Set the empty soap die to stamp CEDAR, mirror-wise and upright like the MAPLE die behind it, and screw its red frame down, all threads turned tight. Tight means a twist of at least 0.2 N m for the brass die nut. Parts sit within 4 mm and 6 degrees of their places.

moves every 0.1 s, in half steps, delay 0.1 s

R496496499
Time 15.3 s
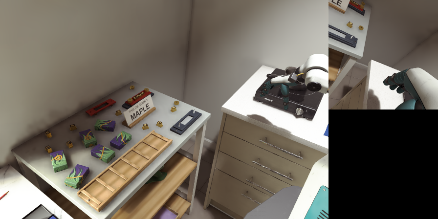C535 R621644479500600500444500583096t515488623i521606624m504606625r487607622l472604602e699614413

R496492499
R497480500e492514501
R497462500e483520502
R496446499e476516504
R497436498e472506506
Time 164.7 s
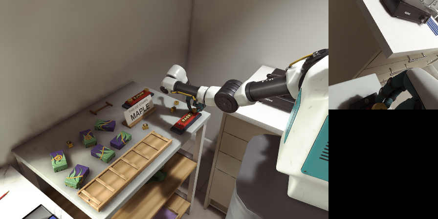C535 R545685516500600500600500499019t515530624i523563625m506564625r490542556l478542551e566624451

R504496495
hold
hold
R502492497t501512497i500496499m499494498r500501500
R502488497500496500500t500504499i500499499m500498499
R502486497500474500500t500499500i500501500m500501500r500499500
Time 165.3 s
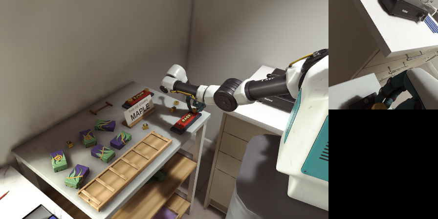C535 R545684516500600500600500498019t515530624i524563625m506564625r490543556l478542551e566622451

R502484497502446501500t500497500i500503500m500503500r500499500
R502488497502414501500t500497500i500503500m500503500
R504494495500394500500
R501498496500382500500m500502500r500500502l500499501
R500496497500378500500i500501501r500500504l500499503
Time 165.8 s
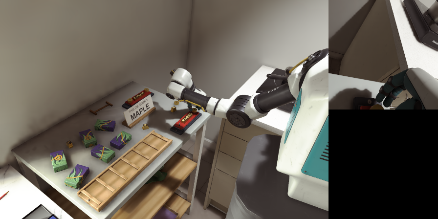C535 R546683516500600500584500554026t515526624i524567625m506568625r490542556l478542551e578636445

R500496497502376501500t500499500i500502501r500499503l501498506
R501496498502376501500r500499506
R501496498500376500500l500500502
R501496498500376500500r500500504l500500502
R500496497500374500500
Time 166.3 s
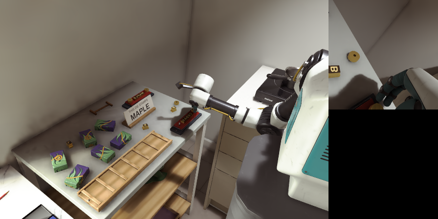C535 R546683516500600500500500600029t515525624i524568626m506569625r490540564l478540556e607645442

R500496497499376502500r500500502
R498496499499386502500l500500502
R498496499499396502500
R498496499499406502500
R500496500499412502500
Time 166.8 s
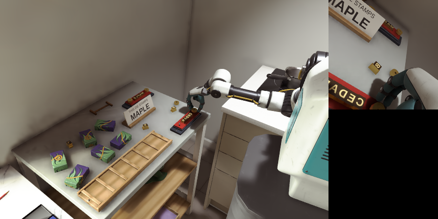C535 R546683516501600500419500558029t515525624i524568626m506569625r490541566l478539559e631633455

R499496502499416502500l501500500
R500496503499416502500
R499496502497418500500
R499496502499414502500
R497498498499418502500
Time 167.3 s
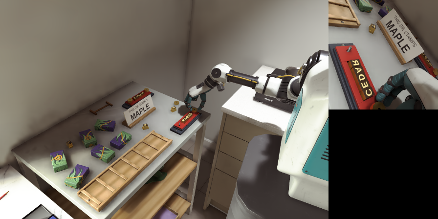C535 R546683516501600500400501493029t515525624i524568626m506569625r490541566l479539559e628624464

R497502498500424500500
R498502496500442500500
R501500496500466500500
R502498497
hold
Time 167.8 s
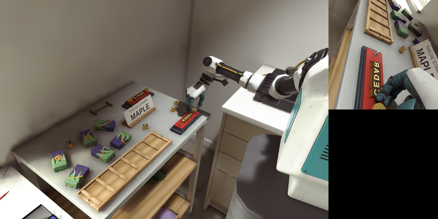C535 R546684516500600499414499448029t515525624i524568626m506569625r490541566l479539559e610624467

hold
hold
hold
R500498497t500505500i500495500m500495500
R498500496500502500500
R498500496500508500500i500494500m500495500
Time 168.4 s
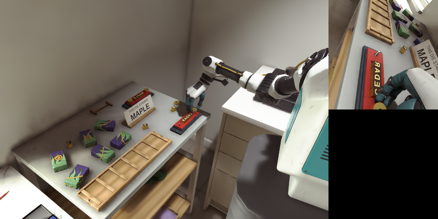C535 R546684516500600499414500448024t515527624i524566626m506566625r490541566l479539559e609624467

R501500496500518500500t501500500i500499500m501500500
R502498497501540498500t501507498i500497499m500498499r500500499
R502498497501560498500t502514496i499494498m500495498r500500497l500500497
R502496497500576500500t502517495i499492497m499493497
R501496496502580501500r500500497
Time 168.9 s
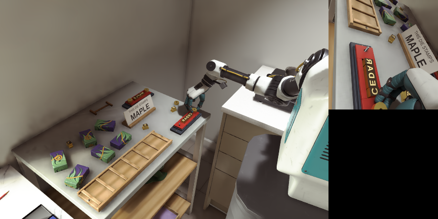C535 R546685516501600499403501475019t514530624i524564625m506564625r491541564l479539558e618625466

R500496497502584501500i498491497m500492497r499500497l501500498
R500496497502584501500t504515496l501501498
R500496497502584501500r500500497l500501498
R498496496500586500500
R498496496500592500500r500501497l500500498
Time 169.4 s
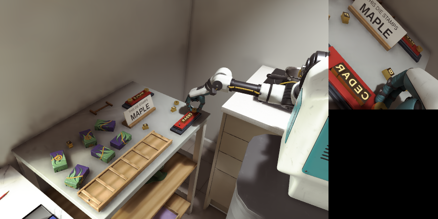C535 R546685516500600500409500541018t514530624i524564625m507563625r490540560l479540554e632628460

R500496497500600500500
R500496497501608498500r500501498l500501498
R498496499501616498500
R498496499501622498500r500501498
R498496499501624498500
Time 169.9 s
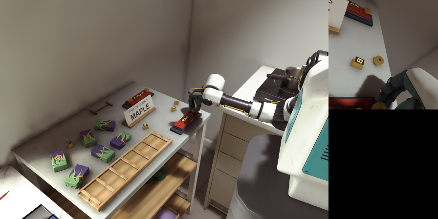C535 R546685516499600499470500595018t515530624i523564625m507563625r490542557l478541552e622641447

R498496499500622497500
R498496499500622497500
R498496499500624497500
R500496497500624497500
R500494497500620497500
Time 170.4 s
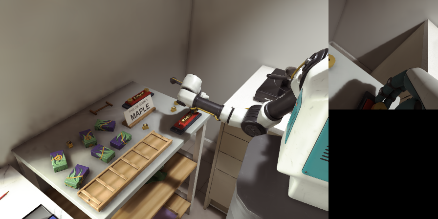C535 R545685516498600500564501577018t514530624i523563625m507563625r490542556l478541552e592644441

R500494497500616497500
R500494497498602499500
R500494497498584499500
R500494497498556499500t505516495m499494498r499501500l500501499
R501494496498528499500
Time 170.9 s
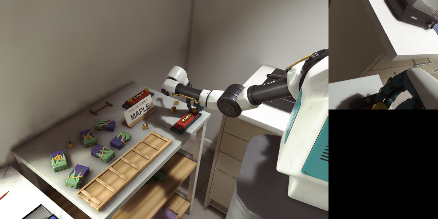C535 R545685516500600501600500506018t513530624i523563625m507563625r490542556l478541552e569627449

R501494496498510499500
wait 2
Rt503511497i499494498m500496498
Rt502508498i500495499m500497499
R502490497t501502500i500498500m500499500
R502486497500494500500t500499500i500501500m500501500
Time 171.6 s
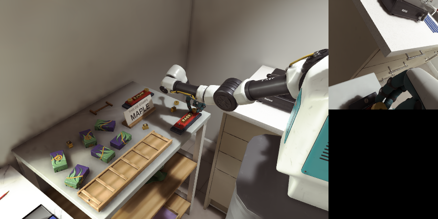C535 R545685516500600500600500498019t515530624i524564625m506563625r490543556l478542551e565622451

R502484497500470500500t500497500i499503500m500503500
R501486498500442500500t500497500i500503500m500504500
R501492496500412500500i500502500
R501494496500392500500m500502500r500499502l500499501
R502496494500380500500i500501500r500500504l501498505
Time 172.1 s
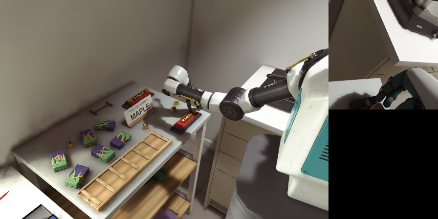C535 R545683517500600500596500529026t514526624i524568626m506567625r490543556l478542551e573632447

R502496497500378500500r500499503l500499503
R501496498500376500500r500498506l501498505
R500496500502376501500l500500503
R500496497500376503500m500501500r500501503l500500502
R500496497499374502500r500500502l500500502
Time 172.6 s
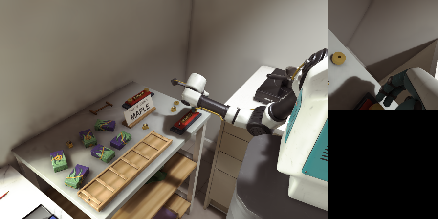C535 R546683516500600500528500596028t514525624i524568626m506568625r490540563l478540557e601645441

R500496497499376502500r500500502
R498496499499378502500
R498496499499386502500l501500501
R498494499500396503500
R500496500499406502500l501499501
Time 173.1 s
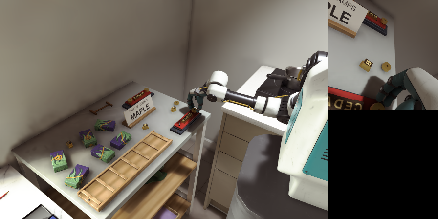C535 R546683516501600500434501575028t514525624i524568626m506569625r490541565l478540559e628636452

R500496500499412502500
R499496502499416502500
R499496502499418502500
R499496502499416502500
R499496502500414500500
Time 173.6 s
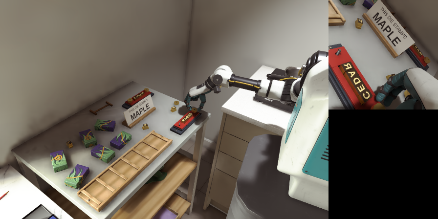C535 R546683516500600500401500512028t514525624i524568626m506569625r490541566l479539560e630625463

R498498499500416500500
R497502498500424500500
R498502496500446500500
R500500497500472500500
hold
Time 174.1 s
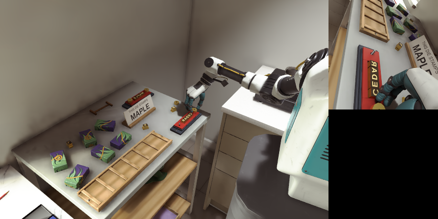C535 R545684516500600500412500452028t514525624i524568626m506569625r490541566l479539560e611624467

R502496497
hold
Rt501505500i500495500m500495500
R500500497
R500502497500502500500t500505500i500494500m501495500
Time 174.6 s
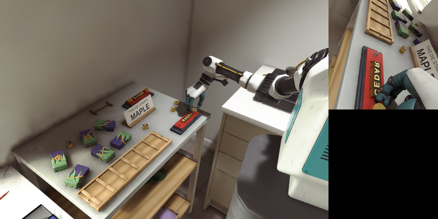C535 R545684516500600500414500449026t515526624i524567626m506568625r490541566l479539560e609624467

R500502497500508500500t500502500i500499500m501500500
R501500496500520500500t501509498i500497499m500498499r500500499l500500499
R502498497500542500500t502516495i499494497m499495497r500500497l501500497
R502498497500562500500t502518494i499493497m499493497
R500498497500576500500r500500497l501501497
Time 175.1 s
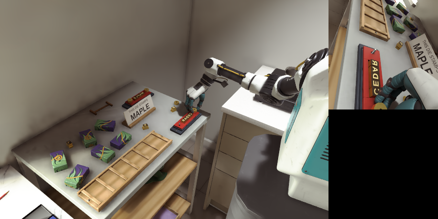C535 R546685516500600499408500460020t514529624i524563625m506564625r490541565l479539558e614624466

R500496497500582500500t502514496r500500497l501500497
R500496497500584500500t502511497i499494499m500494498l500500498
R500496497500584500500t502512497r500500497l500500498
R498496496502584501500t502513497i499493499m500493498l500500498
R498496496502586501500t502514496i499492498r500501497l500501498
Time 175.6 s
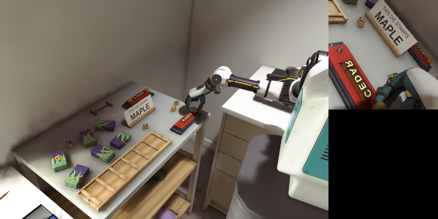C535 R546685516500600499403501523019t515530624i524563625m506564625r490540560l479539554e630626461

R500496497500594500500t502516495m500492497l500501498
R498498499500598500500t503517495i498492497r500501498
R498498499500610500500m500491497r500501498l500501499
R498496499501616498500
R500496500500622497500
